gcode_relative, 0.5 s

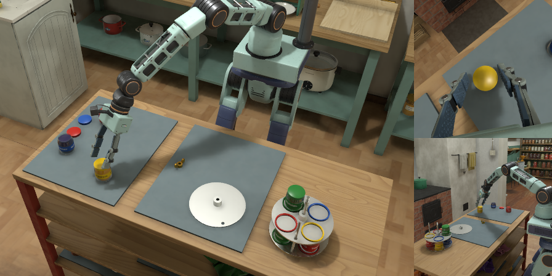R 736 -329 903, 46 -21 -86, -42 -91 0, 62. Base. Camera 1588 405 1999, -68 -28 -68, -40 91 3

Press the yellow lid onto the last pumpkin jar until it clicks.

G91 G1 X0.6 Y-1.2 Z0.7 A0.0 B0.0 C0.0 S39.9
